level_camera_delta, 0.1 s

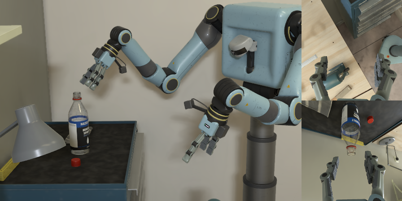R -256 458 1873, -59 74 -32, 47 0 -88, 63. L 124 578 1416, -39 90 17, 56 9 83, 104. Camera 732, -1 27 96, 100 2 0

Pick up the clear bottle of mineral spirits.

R487513494500500500500 L500500500
